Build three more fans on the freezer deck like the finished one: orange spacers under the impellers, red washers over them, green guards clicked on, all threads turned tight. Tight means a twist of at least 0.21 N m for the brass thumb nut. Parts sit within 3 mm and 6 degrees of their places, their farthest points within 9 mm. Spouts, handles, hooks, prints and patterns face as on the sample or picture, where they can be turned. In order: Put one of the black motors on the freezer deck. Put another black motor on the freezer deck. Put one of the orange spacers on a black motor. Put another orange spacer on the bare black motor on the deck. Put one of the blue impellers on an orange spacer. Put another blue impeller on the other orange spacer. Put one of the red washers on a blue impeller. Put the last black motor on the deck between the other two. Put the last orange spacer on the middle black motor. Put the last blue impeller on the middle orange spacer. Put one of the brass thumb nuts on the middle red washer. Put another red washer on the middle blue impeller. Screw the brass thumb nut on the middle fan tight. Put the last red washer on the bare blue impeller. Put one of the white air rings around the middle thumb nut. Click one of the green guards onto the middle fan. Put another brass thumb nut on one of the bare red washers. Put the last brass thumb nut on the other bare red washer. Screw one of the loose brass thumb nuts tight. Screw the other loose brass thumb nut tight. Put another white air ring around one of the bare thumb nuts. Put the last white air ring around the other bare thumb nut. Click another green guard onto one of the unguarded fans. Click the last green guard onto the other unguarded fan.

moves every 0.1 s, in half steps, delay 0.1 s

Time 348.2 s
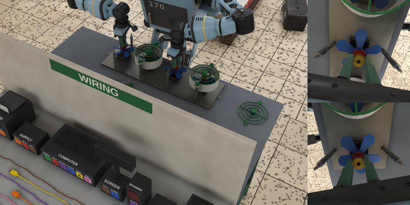C547 R459833675500600499456499410025e393785716 L530833633500600499564501577025e604758625

R500502500500610500500 L500502500501604499500e500500500
R500502500500610500500 L500502500501604499500
R500502500500610500500 L501500501500606500500
R500502500500608500500 L501500501500606500500e503502500
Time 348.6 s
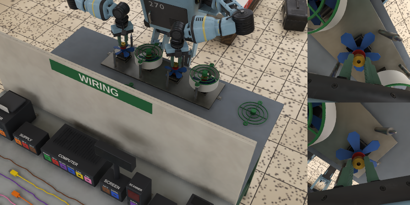C547 R459833675500600499404500471025e394786716 L530833633500600499600500509025e604759625

R500502500500608500500 L500500500501604499500
R500502500500608500500e501504499 L500500500501604499500
R500502500500608500500 L500500500500604500500
R500502500500608500500 L500500500500604500500e500498500
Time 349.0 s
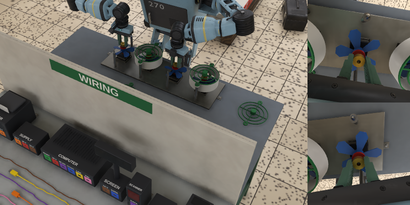C547 R459833675500600499413501549025e394788716 L530833633500600499576499435025e604760625

R500502500500608500500 L500500500501606499500
R500502500500608500500 L500500500499598499500
R500502500500608500500 L500500500500560500500
R500502500500602500500e501506501 L500500500500522500500
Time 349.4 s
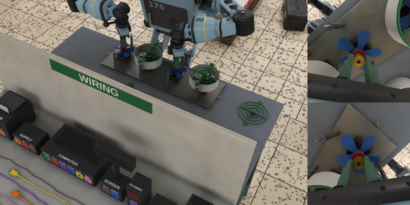C547 R459833675500600499476501597025e394791716 L530833633500600499510499400025e604760625

R500502500500564500500
R500502500500522500500
hold
R500502500500500500500
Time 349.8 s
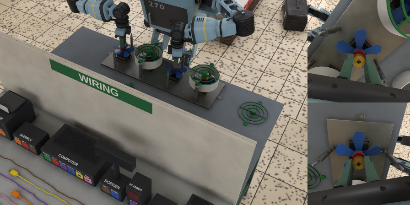C547 R459833674500600499525501597025e395791716 L530834633500600499500499400025e604760625

hold
R500500500
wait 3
R500500500500500500510 L500502500500500500510
R500500500500500500509 L500502500500500500509
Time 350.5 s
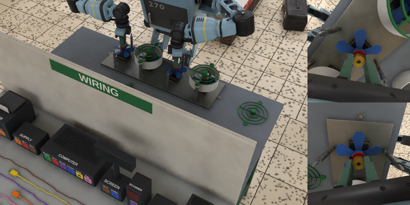C547 R459833674500600499525501597027e395791716 L530834633500600499500499400025e604760625

hold
hold
R500500500500496500500 L500500500500498500500
R500500500500462500500 L500498500500464500500
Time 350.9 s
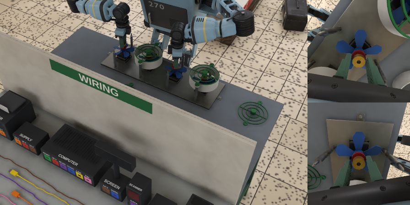C547 R459833674500600499525501597034e395791716 L530834633500600499500499400034e604760625

R500502500500420500500 L500498500500420500500
R500502500500396500500 L501500499500396500500e496494501
R500502500500392500500 L500502500500392500500
R500500500500392500500 L499500499500390500500
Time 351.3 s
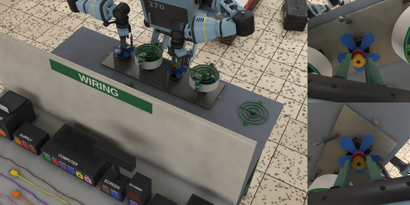C547 R459833674500600499466501594034e395791716 L530833633500600499556499417034e604760625

R500500500500390500500 L500500500500390500500
R500500500500390500500e496486498 L500498500500390500500e500494500
R500500500500392500500 L500500500500392500500
R500500500500392500500 L500500500500392500500
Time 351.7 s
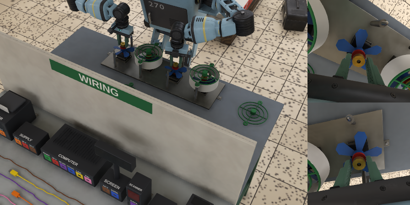C547 R459834674500600499408500539034e394789716 L530833633500600499599500486034e604760625

R500498500500390500500 L500500500500390500500e503498500
R500500500500390500500 L500500500500390500500
R500500500500392500500 L500500500500392500500e499494501
R499500501500392500500 L500500500500392500500
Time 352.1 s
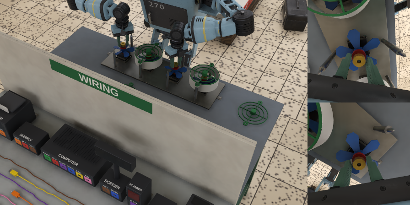C547 R459833674500600499409499459034e394787715 L530833633501600499578500563034e604760625

R500500500500390500500 L500500500499390501500
R500502500500390500500 L501502501499390501500e500500500
R500500500500390500500e497486497 L500500500500390500500
R500498500500392500500 L500498500500392500500
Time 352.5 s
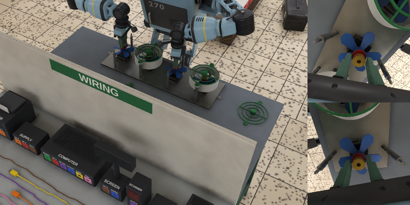C547 R459834674500600499468499405034e394786715 L531834633500600499507501600034e604759625

R499496499500392500500 L499496499500392500500e499494501
R500502500501390499500 L500502500500390500500
R500500500500390500500 L500500500500390500500
R499502501500392500500 L501502501500392500500e500498500
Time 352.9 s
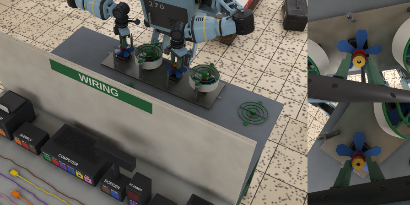C547 R459833674500600499548499412034e393783716 L530833633500600499432501573034e604758625

R500500500500392500500 L500500500499392501500
R500500500501390501500 L500500500500390500500e496492501
R500498500500390500500 L500498500500390500500
R500500500500392500500 L500500500500392500500
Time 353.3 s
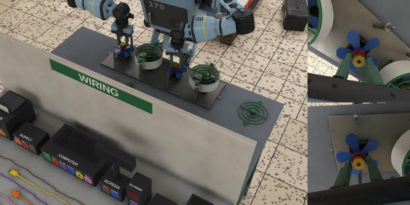C547 R459833674500600499597500476034e393782715 L530833633500600499400500499034e604758625

R500502500500392500500e499490499 L500502500500392500500
R500498500500390500500 L500500500500390500500e497496500
R500498500500394500500 L500498500500394500500
R500500500500428500500 L500498500500428500500
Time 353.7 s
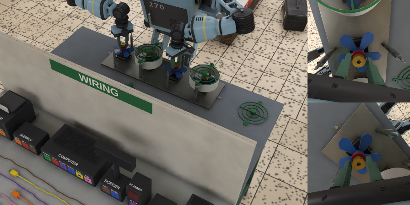C547 R459833674500600499584500554034e393781715 L530833633500600499432500427034e604757625

R500500500500470500500 L500500500500470500500
hold
R500500500500500500483 L500500500500500500483
hold
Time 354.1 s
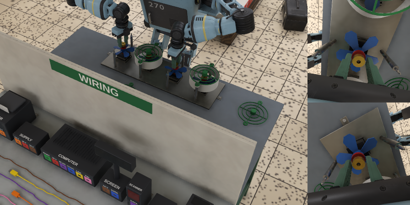C547 R459833674500600499570500572034e393781715 L530833633500600499451499413033e604757625

hold
hold
R500500500500504500500 L500500500500504500500
R500500500500538500500 L500500500500538500500e496494501
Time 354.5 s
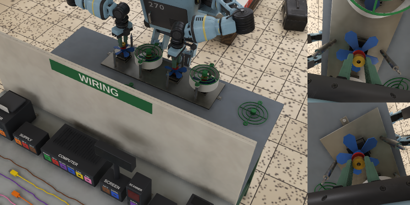C547 R459833674500600499570500571026e393781715 L530833633500600499450499413026e604757625

R500500500500580500500 L500500500500580500500
R500500500500604500500 L500500500500604500500
R500500500500608500500 L500500500500608500500
R500500500500608500500e500500500 L500500500500610500500e497500500
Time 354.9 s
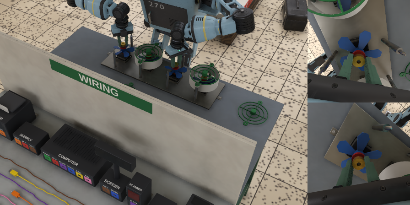C547 R459833674500600499598500519026e393781715 L530833633500600499410500457026e604757625

R500500500500610500500 L500500500500610500500
R500500500500610500500 L500500500500610500500
R500500500500610500500 L500500500500608500500e500500500
R500500500500610500500 L500500500499608499500
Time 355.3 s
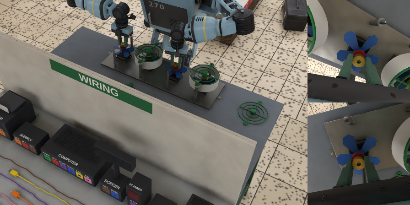C547 R459833674500600499581499441026e393782716 L530833633500600499407500537026e604758625

R500500500500610500500 L500500500499610499500
R500500500500608500500 L501500501500610500500e500502500
R500500500500608500500e501502499 L501500501500610500500
R500500500500610500500 L500500500499610499500
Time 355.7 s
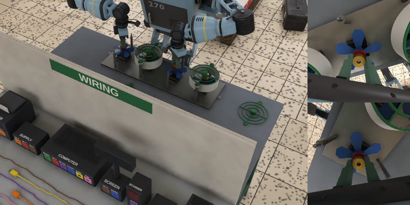C547 R459833674500600499512499401026e393784716 L530833633500600499464500593026e604758625

R500500500500610500500 L500500500499610499500
R500500500500610500500 L501500499500608500500
R500500500500610500500e501504499 L501500499500608500500e500498500
R501500499500610500500 L500500500499610499500
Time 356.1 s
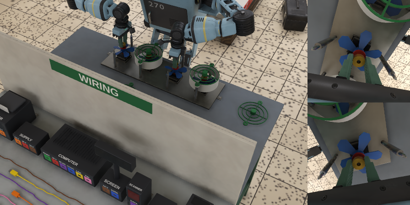C547 R459833674500600499435499424026e394786716 L530834633500600500543500590026e604760625

R501500499500608500500 L500500500499610499500
R501500499500608500500 L500500500500610500500e500502500
R500500500500610500500 L500500500500610500500
R500500500499610499500 L500500500500610500500
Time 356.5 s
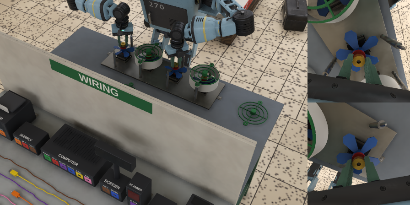C547 R459833674500600499400500496026e394787715 L530834633500600499596500529026e604760625

R500500500499610499500e500504503 L500500500500608500500e500500500
R501500499500610500500 L500500500500608500500
R501500499500608500500 L500500500500610500500
R501500499500608500500 L500500500500610500500e500502500
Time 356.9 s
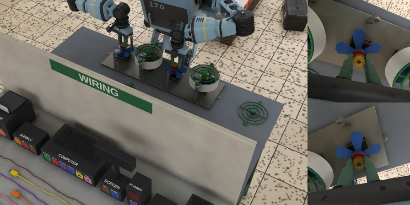C547 R459833674500600499429500571026e394789716 L530834633500600499587499450026e604760625

R500500500499610499500 L500500500500610500500
R500500500499610499500e500506503 L499500499500610500500e497498503
R501500499500606500500 L500500500500606500500
R501500499500572500500 L500500500500572500500
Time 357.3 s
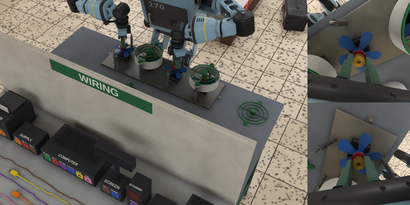C547 R459834674500600499503501600026e394791716 L531834633500600499522499402026e605760625

R501500499499530499500 L499500501500530500500
hold
hold
R500500500500498500510 L500500500500498500510
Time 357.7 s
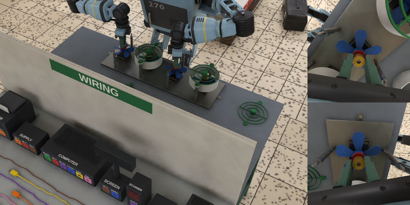C547 R459834674500600499526501597026e395792716 L530834633500600499499499400026e605761625

R500500500500498500508 L500500500500500500508
hold
hold
R500500500500498500500 L500500500500496500500
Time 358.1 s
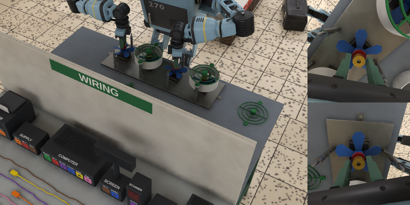C547 R459834674500600499525501597034e395792716 L530834633500600499499499400034e604761625

R500500500500464500500 L500500500500462500500
R500500500500420500500 L500500500500420500500e500496500
R500500500500396500500 L500500500500396500500
R500500500500392500500e496486501 L500500500500392500500e499494501
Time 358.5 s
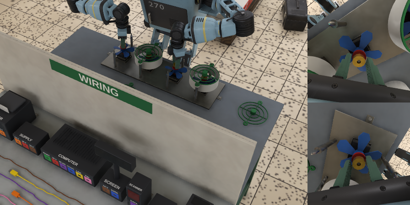C547 R459833674500600499486501599034e395791716 L530834633500600499538499408034e604761625

R500500500500390500500 L500500500500390500500
R500500500500390500500 L500500500499390501500
R500500500500392500500 L500502500500392500500e500498500
R500500500500392500500 L500500500500392500500
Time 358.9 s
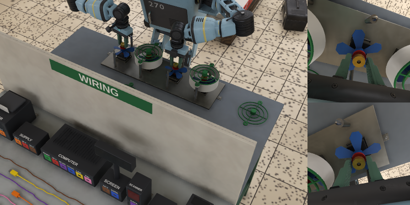C547 R459834674500600499418500557034e394789715 L530834633501600499594499465034e604760625

R500500500500390500500 L500498500500390500500
R500500500500390500500 L500500500500390500500e500496500
R500498500500392500500 L500500500499390501500
R499500501500392500500e496486501 L500500500499392501500
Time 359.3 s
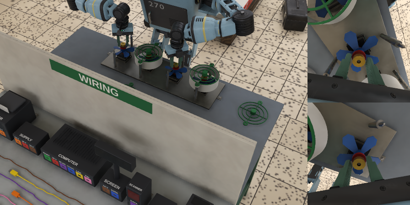C547 R459833674500600499402499479034e394788715 L530834633501600499589500545034e604760625

R499500501501390499500 L500500500500392500500
R500500500501390499500 L500500500500390500500e500496500
R500500500500392500500 L500500500500390500500
R500500500500392500500 L500500500500392500500e500496500
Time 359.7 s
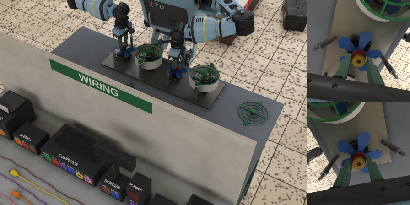C547 R459833674500600499449499414034e394785715 L530834633501600499528501596034e604759625

R500500500500390500500 L500500500499392501500
R500500500500390500500e499488501 L500500500499390501500e499494501
R500500500500390500500 L500498500500390500500
R500500500500392500500 L500500500500390500500
